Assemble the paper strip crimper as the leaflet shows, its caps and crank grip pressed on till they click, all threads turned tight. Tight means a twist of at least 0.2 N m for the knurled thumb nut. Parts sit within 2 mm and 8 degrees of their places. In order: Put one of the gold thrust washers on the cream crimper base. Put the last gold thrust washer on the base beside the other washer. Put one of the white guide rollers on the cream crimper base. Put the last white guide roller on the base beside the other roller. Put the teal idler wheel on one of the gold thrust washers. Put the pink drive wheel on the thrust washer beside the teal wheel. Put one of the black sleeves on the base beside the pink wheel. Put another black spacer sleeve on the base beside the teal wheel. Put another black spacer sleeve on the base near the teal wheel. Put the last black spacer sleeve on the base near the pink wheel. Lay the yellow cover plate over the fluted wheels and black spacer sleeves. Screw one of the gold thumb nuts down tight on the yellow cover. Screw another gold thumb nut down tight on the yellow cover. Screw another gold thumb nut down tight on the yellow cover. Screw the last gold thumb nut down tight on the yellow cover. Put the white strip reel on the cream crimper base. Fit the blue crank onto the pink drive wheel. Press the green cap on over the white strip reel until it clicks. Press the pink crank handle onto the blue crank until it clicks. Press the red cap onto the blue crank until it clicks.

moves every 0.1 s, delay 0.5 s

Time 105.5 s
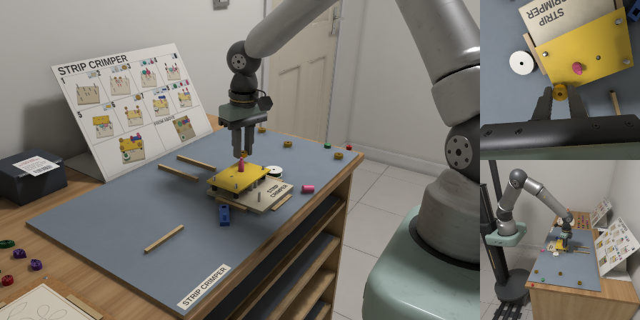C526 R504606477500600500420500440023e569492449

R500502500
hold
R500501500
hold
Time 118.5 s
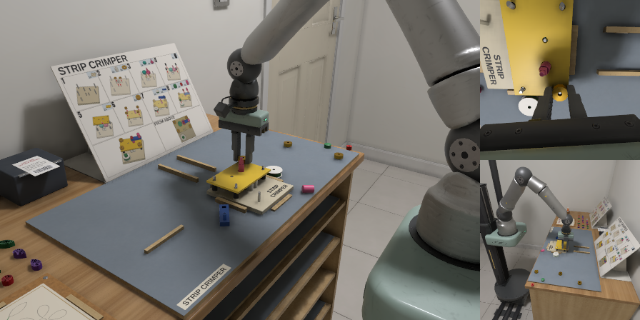C526 R504609477500600500418500558022e560489442

R499500500500558500500
R499500500500558500500
R499500500500558500500
R500500500500558500500
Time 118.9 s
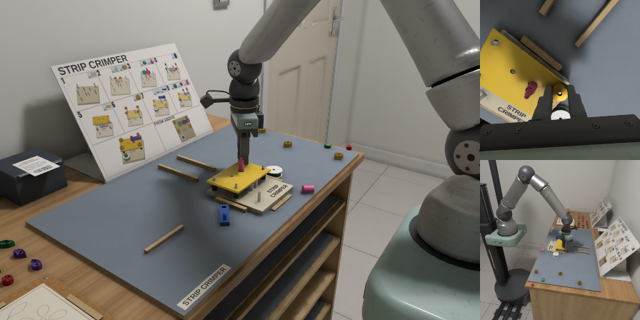C526 R504609477500600500494500600022e554488436

R500500500500558500500
R500500500500559500500
R500500500500559500500
R500500500500558500500
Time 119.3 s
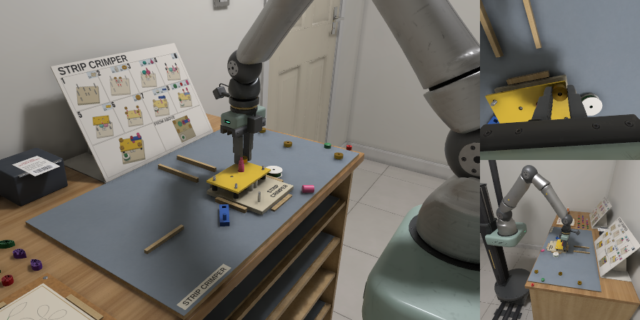C526 R504610477500600500574500567022e548488430

R500500500500558500500
R500500500500558500500
R500500500500558500500
R500500500500554500511
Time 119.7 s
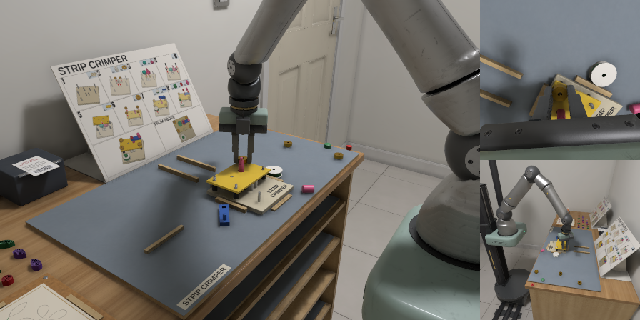C526 R504610477500600500599500484022e541489423

R500500500500534500500
hold
hold
R500500500500496500500
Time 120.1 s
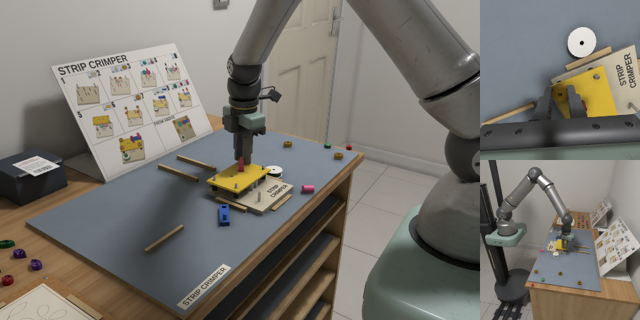C526 R504610477500600500550500413022e535491417

R500500500500475500500
R500500500500453500500
R501500500500444500500
R500500500500443500500
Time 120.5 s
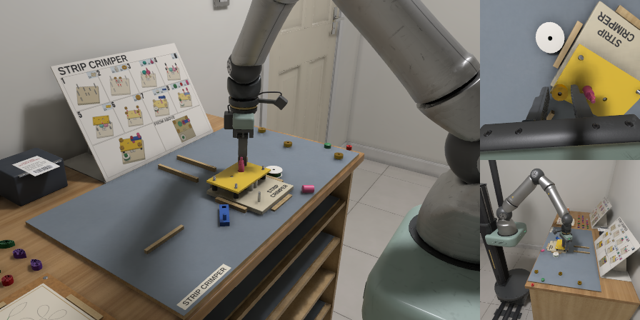C526 R504609477500600500499500400033e531493413

R500500500500443500500
R500500500500442500500
R500500500500442500500
R500500500500443500500
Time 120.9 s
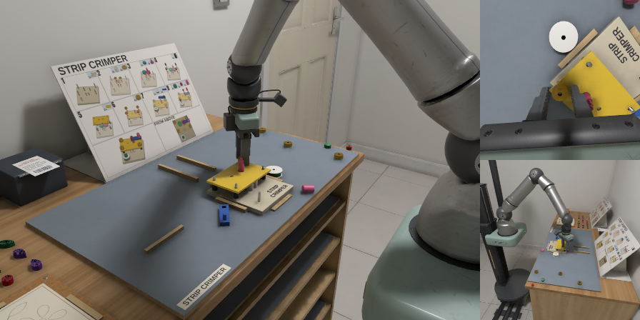C526 R504610477500600500535500406033e534491416

R500500500500443500500
R500500500500442500500
R500500500500443500500
R500500500500443500500
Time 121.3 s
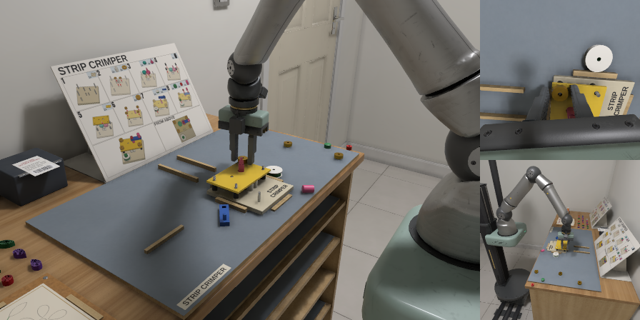C526 R504610477500600500595500468033e540489422

R500500500500442500500
R500500500500442500500
R500500500500443500500
R500500500500443500500
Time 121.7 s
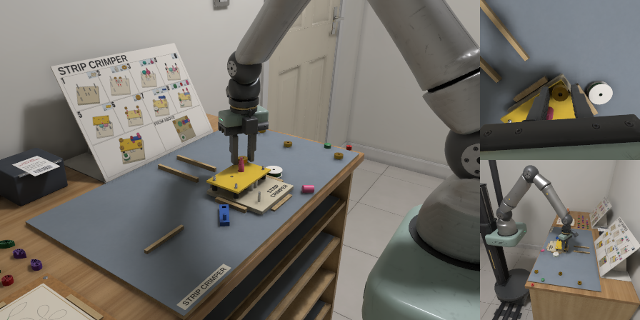C526 R504610477500600500585500553033e546488428

R500500500500443500500
R500500500500443500500
R500500500500443500500
R500500500500443500500
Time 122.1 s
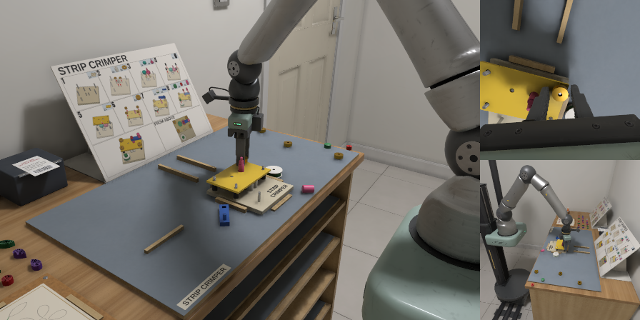C526 R504610477500600500513500599033e553488434

R500500500500442500500
R500500500500446500485
R500500500500467500500
hold
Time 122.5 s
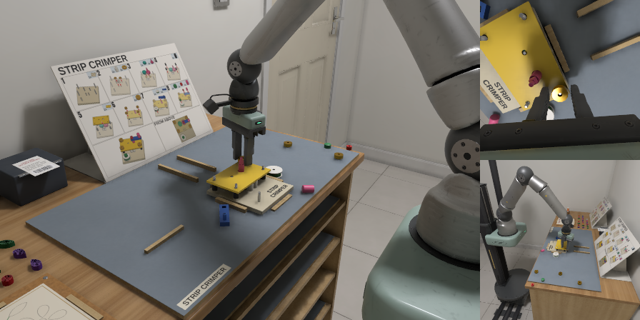C526 R504610477500600500432500573033e559489441

hold
R500500500500500500493
R500500500500500500504
hold
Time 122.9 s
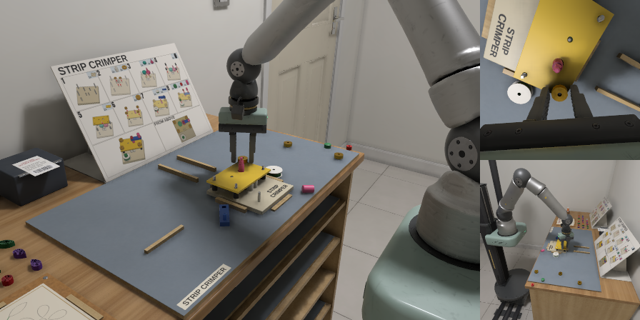C526 R504610477500600500400500497023e564491447

hold
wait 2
R500500500500524500500
R500500500500549500500
R500500500500557500500
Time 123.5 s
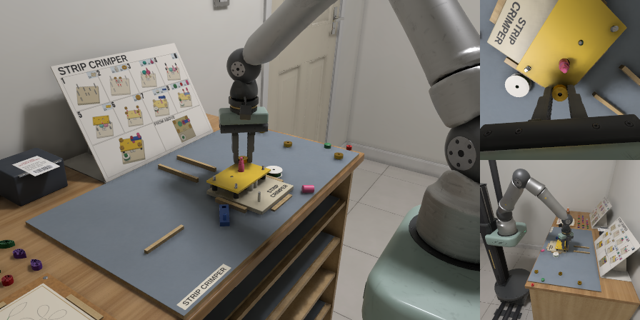C526 R504609477500600500401500487023e565492448

R500500500500557500500
R500500500500557500500
R500500500500557500500
R500501500500557499500
R500501500500557499500
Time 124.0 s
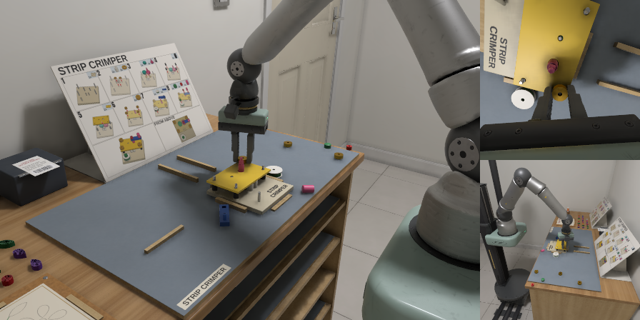C526 R504610477500600500406500534023e563490445

R500500500500557500500
R500500500500557500500
R500500500500557500500
R500500500500557500500
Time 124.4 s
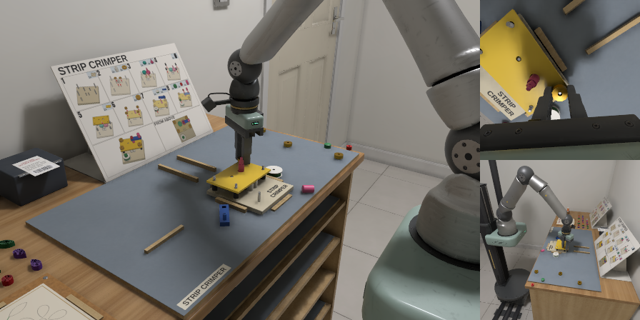C526 R504610477500600500466500594023e557488439

R500500500500557500500
R500501500500557499500
R500501500500557499500
R500501500500557500500
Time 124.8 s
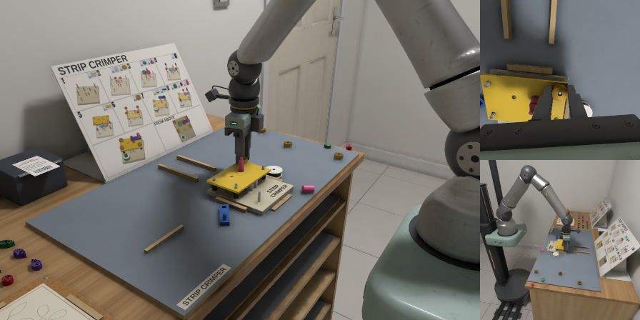C526 R504610477500600500550500587023e551488433

R500501500500557500500
R500500500500557500500
R500500500500500500500
hold
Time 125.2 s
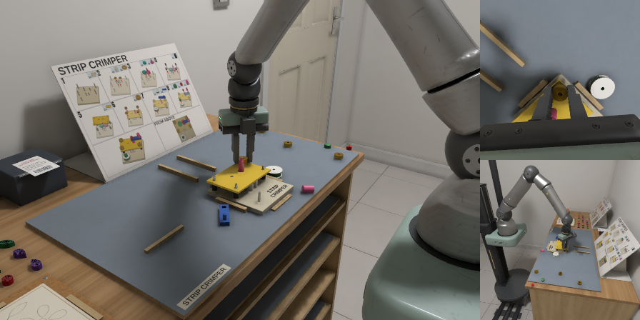C526 R504610477500600500599500517023e545488427

hold
hold
hold
R500500500500503500500
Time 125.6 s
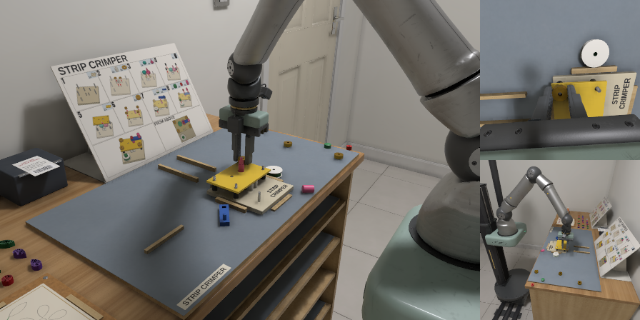C526 R504610477500600500584500445023e539489421

R500500500500521500500
R500500500500542500500
R500500500500500500500
hold
hold
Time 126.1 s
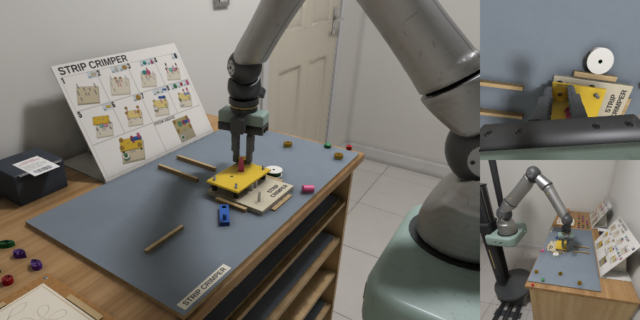C526 R504610477500600500593500463022e540489422

hold
hold
R500500501500499500510
R500500501500499500509
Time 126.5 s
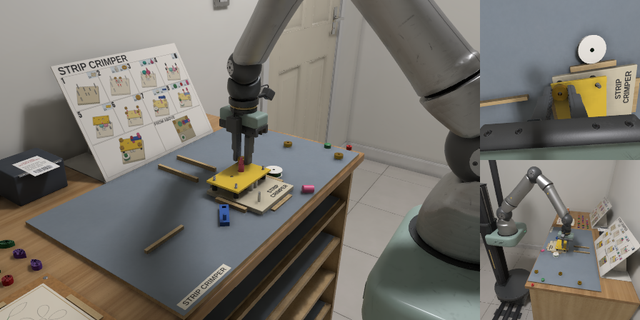C526 R503610477500600500584500445023e539489421

hold
hold
hold
R500495500
